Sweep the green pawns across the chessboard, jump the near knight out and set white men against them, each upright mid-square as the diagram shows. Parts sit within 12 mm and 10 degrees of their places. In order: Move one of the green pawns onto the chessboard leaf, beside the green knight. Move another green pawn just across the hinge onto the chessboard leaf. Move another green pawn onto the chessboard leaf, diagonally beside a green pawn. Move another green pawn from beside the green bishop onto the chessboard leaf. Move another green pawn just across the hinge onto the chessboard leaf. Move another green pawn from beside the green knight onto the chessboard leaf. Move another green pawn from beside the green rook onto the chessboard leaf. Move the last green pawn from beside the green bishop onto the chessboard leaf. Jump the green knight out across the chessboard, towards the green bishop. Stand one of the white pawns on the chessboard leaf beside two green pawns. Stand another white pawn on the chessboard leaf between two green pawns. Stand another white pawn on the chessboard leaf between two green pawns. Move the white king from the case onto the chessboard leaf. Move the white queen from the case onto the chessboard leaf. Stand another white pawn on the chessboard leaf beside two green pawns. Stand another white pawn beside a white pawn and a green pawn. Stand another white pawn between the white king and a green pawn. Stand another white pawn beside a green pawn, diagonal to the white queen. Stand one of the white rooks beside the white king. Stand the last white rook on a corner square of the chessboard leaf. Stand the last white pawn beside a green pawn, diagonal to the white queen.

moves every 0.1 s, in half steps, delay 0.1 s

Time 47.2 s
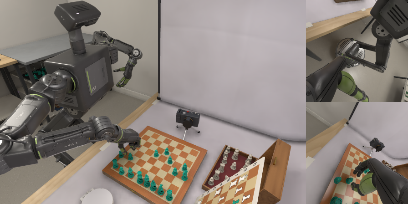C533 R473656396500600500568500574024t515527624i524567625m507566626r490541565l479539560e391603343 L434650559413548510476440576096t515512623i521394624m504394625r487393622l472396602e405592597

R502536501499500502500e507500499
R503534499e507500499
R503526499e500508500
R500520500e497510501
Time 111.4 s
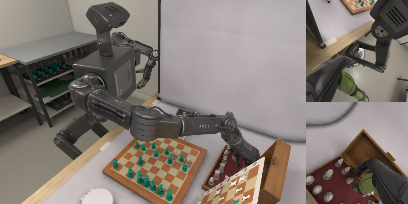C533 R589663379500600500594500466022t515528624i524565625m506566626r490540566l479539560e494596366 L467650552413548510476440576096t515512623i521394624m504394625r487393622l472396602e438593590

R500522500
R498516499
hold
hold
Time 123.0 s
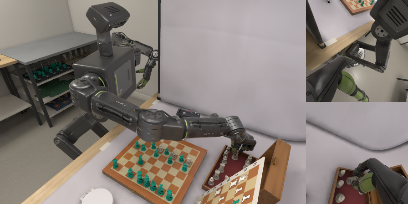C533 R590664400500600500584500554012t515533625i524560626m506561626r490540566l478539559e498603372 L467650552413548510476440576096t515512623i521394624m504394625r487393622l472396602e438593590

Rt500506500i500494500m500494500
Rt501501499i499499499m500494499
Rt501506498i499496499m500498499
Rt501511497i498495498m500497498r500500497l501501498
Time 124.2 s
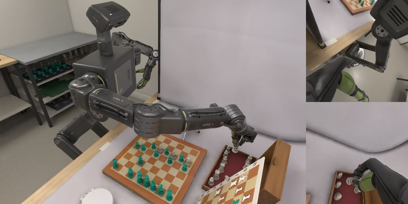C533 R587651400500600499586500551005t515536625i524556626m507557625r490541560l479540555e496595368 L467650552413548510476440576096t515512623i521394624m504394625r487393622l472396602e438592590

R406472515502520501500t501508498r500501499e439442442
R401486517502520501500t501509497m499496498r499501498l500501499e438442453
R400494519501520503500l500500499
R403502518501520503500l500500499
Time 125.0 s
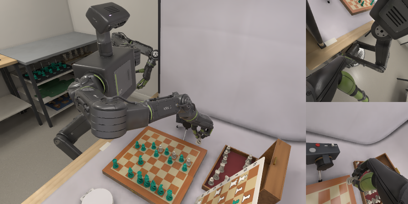C533 R547648407501600500597499524004t514537625i525556626m506557625r490542558l478541553e472577349 L467650552413548510476440576096t515512623i521394624m504394625r487393622l472396602e437593590

R454530509501510503500e489508490
R475524506
R490512502499502502500
hold
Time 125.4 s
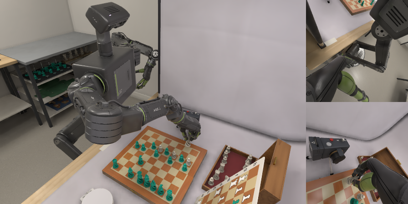C533 R538653409500600500598500517004t514537625i525556626m506557625r490542558l478541553e469579346 L467650552413548510476440576096t515512623i521394624m504394625r487393622l472396602e438593590

hold
R503512495
R503526493
R503530493
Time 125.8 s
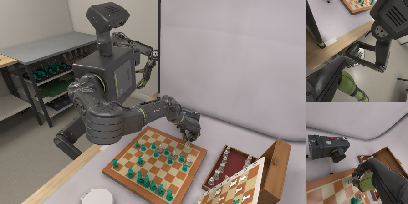C533 R538654408500600500599500517004t514537625i525556626m506557625r490542558l478541553e469580346 L467650552413548510476440576096t515512623i521394624m504394625r487393622l472396602e438593590

R503526495
R501520498
R500514500t501506498i498496498m500498499
Rt500502500i499499500m500499500
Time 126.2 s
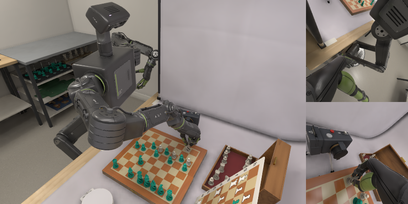C533 R538660408500600500599500517004t514537625i525556626m506557625r490542558l478541553e470584346 L467650552413548510476440576096t515512623i521394624m504394625r487393622l472396602e438593590

R501504498t500499500i500501500m500501500
Rt500497500i501503500m500504500
Rt500496500i501505500m500506501
Rt501490500i500511500m500511501r500500502l501499502
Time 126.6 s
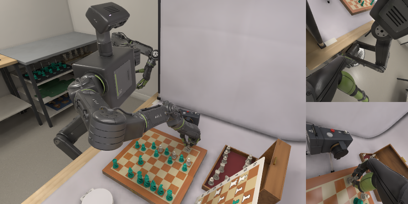C533 R538660408500600500599500517009t514534625i525558626m506559625r490542558l478541553e470584346 L467650552413548510476440576096t515512623i521394624m504394625r487393622l472396602e438593590

Rt501493500i499508500m500507501l501498503
Rr500499506l500499502
Rm501500500l500500502
Rr500499505l500500502
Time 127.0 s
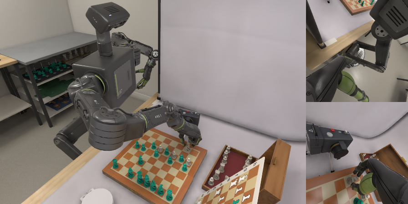C533 R538660408500600500599500517025t515527625i524567626m506567626r490541562l478539555e470584346 L467650552413548510476440576096t515512623i521394624m504394625r487393622l472396602e438593590

Rr500500502
Rr500500502l501500502
hold
Rl501500502
hold
R501494498
R503472495500502500500
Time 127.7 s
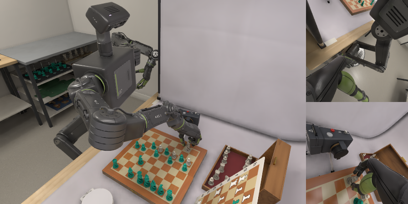C533 R538660408500600500599500517025t515527625i524567626m507567626r490540566l479539559e470584346 L467650552413548510476440576096t515512623i521394624m504394625r487393622l472396602e438593590

R507450490500506500500e492466503
R521444475500518500500
R536452457500530500500t500499500m500501500
R545464448502536501500
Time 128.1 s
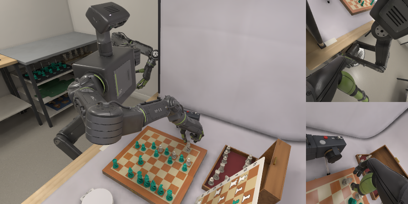C533 R540652405500600499599500511025t515527625i524567626m507567626r490540566l479539559e469579346 L467650552413548510476440576096t515512623i521394624m504394625r487393622l472396602e438593590

R548474445502536501500
R548484445500536500500e516490512
R547490447500538500500e518490513
R546492446500538500500e524496516
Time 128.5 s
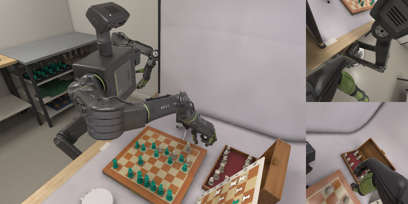C533 R550646394499600500599501484027t515526625i524567626m507568626r490540566l479539559e470577348 L467650552413548510476440576096t515512623i521394624m504394625r487393622l472396602e438593590

R546496446500538500500e524500516
R545498448498538499500
R546502446498536499500
R547504447501536498500i500501500
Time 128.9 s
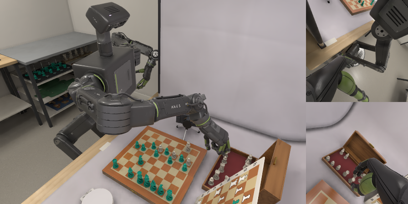C533 R560645383499600500590501457027t515526625i524567626m507568626r490540566l479539559e476576352 L467650552413548510476440576096t515512623i521394624m504394625r487393622l472396602e438593590

R545508448500538500500
R546510446500538500500
R546514446498536499500e540512532
R546522446498536499500
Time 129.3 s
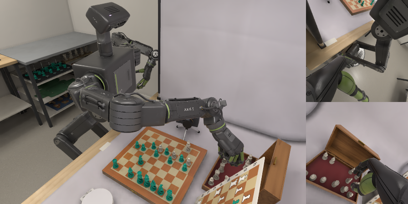C533 R570647372499600501575501434027t515526625i524568626m507568626r490540566l479539559e483579356 L467650552413548510476440576096t515512623i521394624m504394625r487393622l472396602e437593590

R544530450500536500500
R533538463501528498500
R521540475499518497500
R509526486
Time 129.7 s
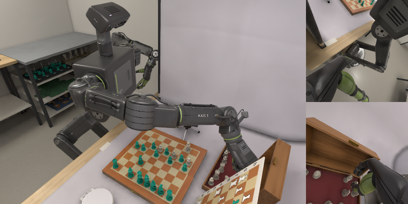C533 R579653362499600501557501418027t515526625i524568626m507568626r490540566l479539559e492585364 L467650552413548510476440576096t515512623i521394624m504394625r487393622l472396602e437593590

hold
hold
R498498499500500500500
hold
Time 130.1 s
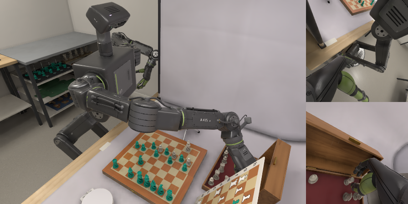C533 R580656361500600500554500416027t515526625i524568626m507568626r490540566l479539559e493588365 L467650552413548510476440576096t515512623i521394624m504394625r487393622l472396602e438593590

hold
R498512499
R499522497
R499528497
R499526497
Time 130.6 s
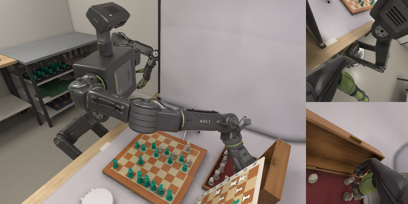C533 R580659361500600500554500416027t515526625i524568626m507568626r490540566l479539559e494589365 L467650552413548510476440576096t515512623i521394624m504394625r487393622l472396602e438593590

R498522499
R498516499
hold
R499500497
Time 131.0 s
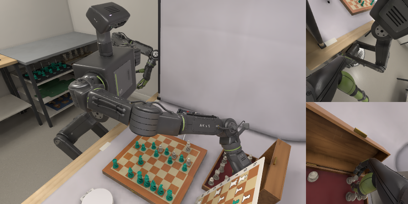C533 R580664361500600500554500416027t515526625i524568626m507568626r490540566l479539559e494592366 L467650552413548510476440576096t515512623i521394624m504394625r487393622l472396602e438593590

Rt500507500i500494500m500494500
hold
Rt500506500i500493500m500494500
Rt500506500i500493500m500494500
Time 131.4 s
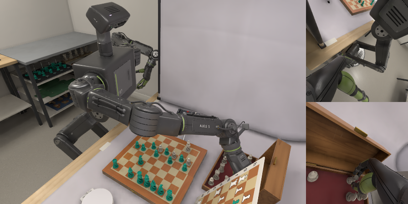C533 R580664361500600500554500416018t515531625i524564626m507563626r490540566l479539559e494592366 L467650552413548510476440576096t515512623i521394624m504394625r487393622l472396602e438593590

Rt500506500i500493500m500494500
Rt500506499i499493499m500494499
Rt500506499i499493499m500494499
Rt501504499i499497499m500498499
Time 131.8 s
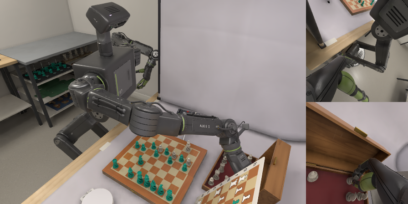C533 R580664361500600500554500416005t515536625i524556626m507557626r490540566l479539559e494592366 L467650552413548510476440576096t515512623i521394624m504394625r487393622l472396602e438593590

Rt501508497i499496498m499497498r500500498l500500499
Rt501511496r500500497l500500497
R501498498t501509497i499495498
R501484498r500500497l501501497e501486503
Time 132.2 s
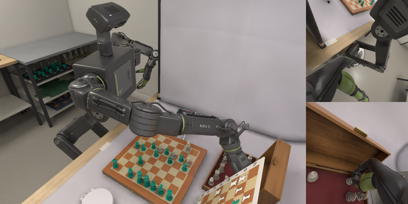C533 R580664361500600500554500416003t514538624i524556626m506555625r490540565l478539558e494592366 L467650552413548510476440576096t515512623i521394624m504394625r487393622l472396602e438593590

R497468501r500500497
R491446505
R483432512500498500500r500500497l500500498
R465430532500496500500
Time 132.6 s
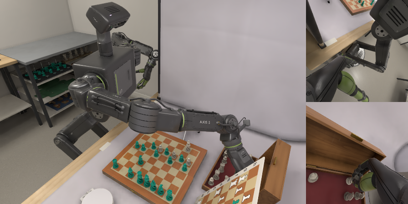C533 R579658361500600500554500416002t514538624i524556626m506555625r490540562l479540555e493588365 L467650552413548510476440576096t515512623i521394624m504394625r487393622l472396602e438593590

R445438549500494500500e466448475
R433452561500492500500r500501498l500501498e463450476
R428466568501492503500e467458482
R424478570501492503500e472470484
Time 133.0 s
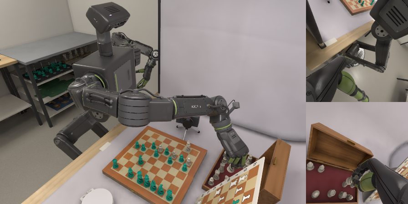C533 R569644371501600500557499418002t514538624i524556626m506555625r490541559l478541553e486577360 L467650552413548510476440576096t515512623i521394624m504394625r487393622l472396602e438593590

R424484570501492503500i498494498r500501499e477474489
R424490570502490501500e481478493
R424498570502492501500e487482496
R424502572501492503500e496486503
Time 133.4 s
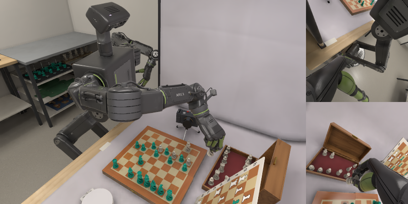C533 R554640386501600500562499422002t514538624i524556626m506555625r490542557l478541552e481571357 L467650552413548510476440576096t515512623i521394624m504394625r487393622l472396602e438593590

R424504575501490503500e503488508
R425508573501490503500e509490513
R425512573501492503500e517492519
R426518571502492501500e526496525
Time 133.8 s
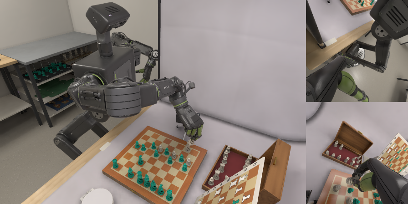C533 R537641402500600500568500426002t514538624i524556626m506555625r490542557l478541552e481568358 L467650552413548510476440576096t515512623i521394624m504394625r487393622l472396602e438593590

R427524569500492500500e534500532
R434530564499492502500e541506539
R440536556501492503500e542514542
R457538539
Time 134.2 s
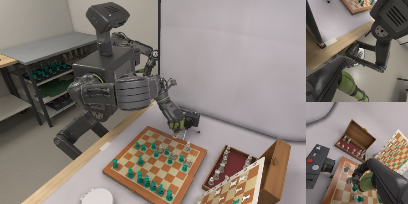C533 R522646417501600499572499430002t514538624i524556626m506555625r490542557l478541552e488568366 L467650552413548510476440576096t515512623i521394624m504394625r487393622l472396602e438593590

R474538523502498501500
R489524508
R497508501
R501500498
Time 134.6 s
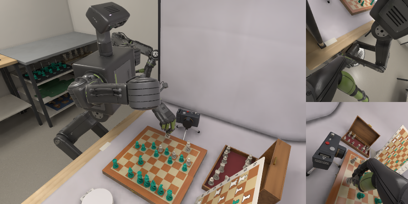C533 R515653423500600500573500432002t514538624i524556626m506555625r490542557l478541552e494573371 L467650552413548510476440576096t515512623i521394624m504394625r487393622l472396602e438593590

hold
R501502498
R501512494
R501522489
R501526489
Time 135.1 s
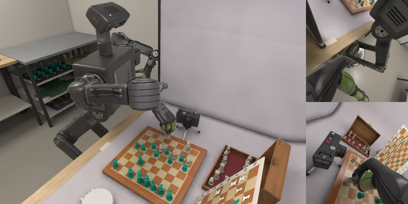C533 R515654423500600500573500432002t514538624i524556626m506555625r490542557l478541552e494573371 L467650552413548510476440576096t515512623i521394624m504394625r487393622l472396602e438593590

R501526494
R501520498
R501512498t501505499i499495499m500499500
R501506498t500502500i500498500
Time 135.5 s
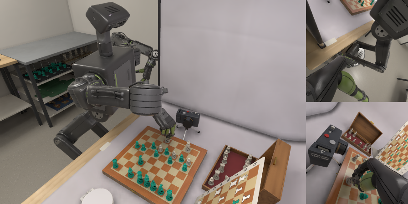C533 R515659422500600500573500432002t514538624i524556626m506555625r490542557l478541552e495577371 L467650552413548510476440576096t515512623i521394624m504394625r487393622l472396602e438593590

Rt500499500i500501500m500502501
Rt500498499i500504499m500504500
Rt500496499i500506499m500506500
Rt500489500i501513500m500514501r500500503l500500502
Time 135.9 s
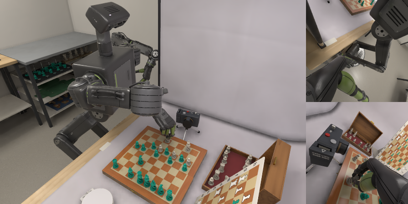C533 R515660422500600500573500432006t514536624i524557626m506556625r490542557l478541552e495578371 L467650552413548510476440576096t515512623i521394624m504394625r487393622l472396602e438593590

Rt501491500i500510500m500510500r500499504l500500503
Ri499505500m500506500l500499503
Rr500500502l501497504
Rr500500502
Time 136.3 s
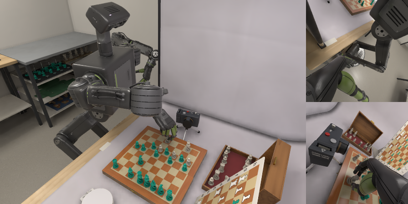C533 R515660422500600500573500432027t515526624i524568625m506568625r490541561l478541555e495578371 L467650552413548510476440576096t515512623i521394624m504394625r487393622l472396602e438593590

Rr500500502l501499503
Rr500500502
Rr500500502
Rr500500502l500500501
hold
R501496498r500499501
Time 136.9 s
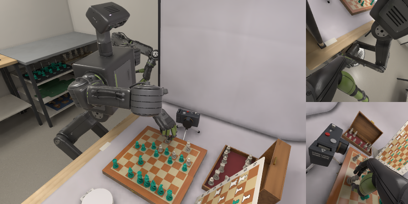C533 R515660422500600500573500432027t515526624i523568625m506568625r490541565l479539559e495578371 L467650552413548510476440576096t515512623i521394624m504394625r487393622l472396602e438593590

R501474498
R504450495500496500500e480460491
R527440484500486500500e463452476
R554442475500478500500t500503500i500497500m501498500
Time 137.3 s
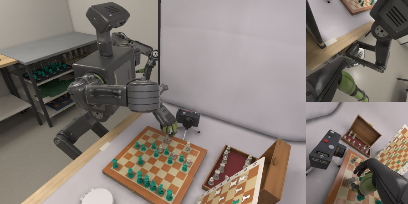C533 R516653421500600500575500434027t515526624i523568625m506568625r490540566l479539559e493574370 L467650552413548510476440576096t515512623i521394624m504394625r487393622l472396602e438593590

R574456466500470500500i500499500m500499500
R581476461500466500500i500498500m500498500
R584490458500464500500t500502500e464506463
R583498460500464500500t500498500i500501500m500501500e472508471
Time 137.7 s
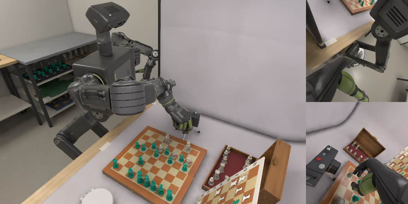C533 R532645414500600500588500452022t515528624i523566625m506566625r490540566l479539559e483569360 L467650552413548510476440576096t515512623i521394624m504394625r487393622l472396602e438593590

R582502462501464498500t500503500i500498500m500499500r500500499e480514477
R582506459501464498500t500499500i500501500m500501500r500500501
R583510460501464498500t500503500i500498500m500498500r500500499
R583516460500466500500t500499500i501500500m500499500r500500501
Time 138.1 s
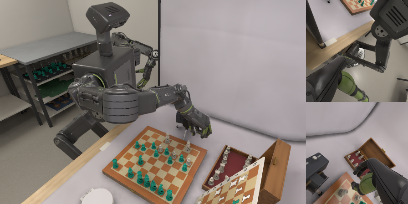C533 R549646406499600500597501477022t515529624i523566625m506566625r490540566l479539559e479572355 L467650552413548510476440576096t515512623i521394624m504394625r487393622l472396602e438593590

R583522460500466500500e514526502
R582526462501464498500e521528508
R579534465499466497500e527536513
R572542466499470497500i499500500e531548515
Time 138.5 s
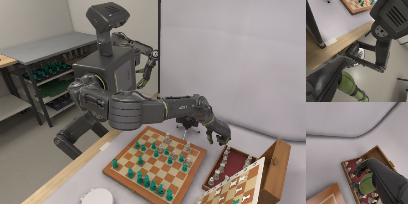C533 R567651398499600500600501503021t515529624i524565625m506565625r490540566l479539559e482577356 L467650552413548510476440576096t515512623i521394624m504394625r487393622l472396602e437593590

R550546475501478498500e525546512
R529542485501488498500e519532511
R512528494e512518508
R503510499500498500500e505512503
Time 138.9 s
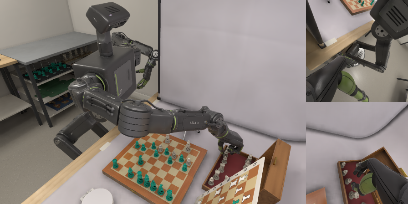C533 R577659394500600500599500517021t515529624i523565625m506565625r490540566l479539559e487586359 L467650552413548510476440576096t515512623i521394624m504394625r487393622l472396602e438593590

Re500502500
hold
hold
hold
hold
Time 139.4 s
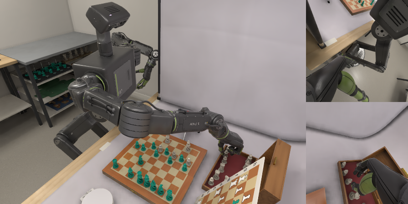C533 R577660394500600500598500517021t515529624i523565625m506565625r490540566l479539559e488587359 L467650552413548510476440576096t515512623i521394624m504394625r487393622l472396602e438593590

R498512499
R498524499
R498530499
R498528499
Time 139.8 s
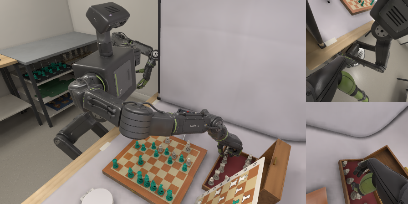C533 R577663394500600500598500517021t515529624i523565625m506565625r490540566l479539559e488588359 L467650552413548510476440576096t515512623i521394624m504394625r487393622l472396602e438593590

R498522499
R501514498
R501508498
hold
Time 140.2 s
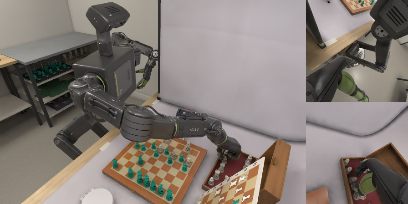C533 R577668394500600500598500517021t515529624i523565625m506565625r490540566l479539559e489591359 L467650552413548510476440576096t515512623i521394624m504394625r487393622l472396602e438593590

hold
R498498499t500504500i500496500m500496500
hold
Ri500495500m500496500
Rt500503500i500495500m500496500
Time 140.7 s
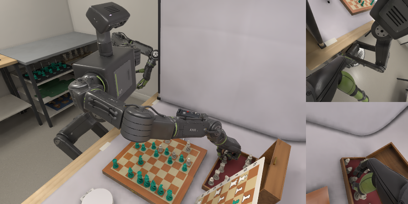C533 R577668394500600500598500517016t515531624i523562625m506562625r490540566l479539559e489591359 L467650552413548510476440576096t515512623i521394624m504394625r487393622l472396602e438593590

Rt500503500i500495500m500496500
Rt500503500i500495500m500496500
Rt500503500i500495500m500496500
Rt500503500i500495500m500496500
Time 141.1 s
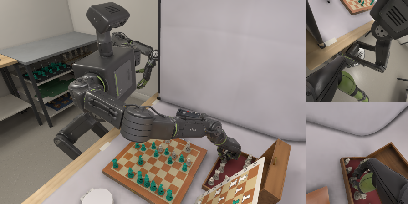C533 R577668394500600500598500517007t515535624i524556625m506557625r490540566l479539559e489591359 L467650552413548510476440576096t515512623i521394624m504394625r487393622l472396602e438593590

Rt500499500i500495500m500495500
Rt500504499i500498499m500499499r500500499
Rt500508497i499498498m500498498r500500497l500501498
Rt500509497m500499498l501500497
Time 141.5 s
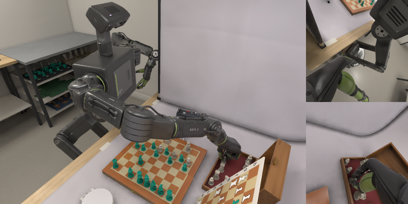C533 R577668394500600500598500517005t515534625i524552626m506554626r490540566l479539559e489591359 L467650552413548510476440576096t515512623i521394624m504394625r487393622l472396602e438593590

R499498497t501509498i499497499m500496498r500500497l501500497
R499484497t501507499m500495498r500500497l501501498
R498464499r500500497l500500498
R492440503501496498500r500500497l500500498
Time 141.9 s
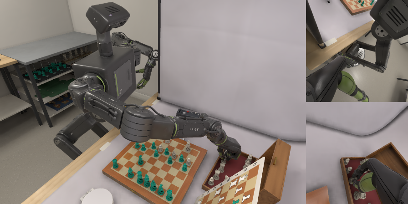C533 R576667394500600500598500517003t515537624i524553626m506557626r490540562l479539556e488591359 L467650552413548510476440576096t515512623i521394624m504394625r487393622l472396602e438593590

R480424504500490500500e476460484
R459426507500480500500e466462475
R440440514500470500500r500501498l500501499e456470468
R430454517500464500500
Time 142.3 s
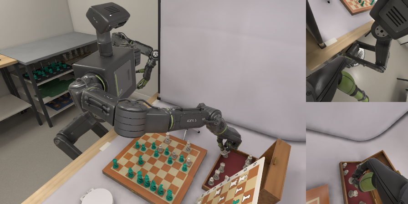C533 R572653395500600500597500525003t515537624i524553626m507557626r491540560l479539554e483583356 L467650552413548510476440576096t515512623i521394624m504394625r487393622l472396602e438593590

R430468517502462501500
R430478517501462503500m499494497r499501499l500501499
R430484517499462502500
R430488517500462500500
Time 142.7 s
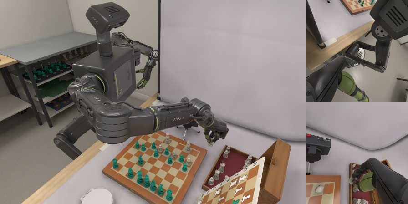C533 R557645399500600500587500550003t515537624i524553626m506556626r490541558l479541553e473582348 L467650552413548510476440576096t515512623i521394624m504394625r487393622l472396602e438593590

R431492518502462501500e462510477
R431494518501462503500e467506482
R431494518499464502500
R430498517499464502500
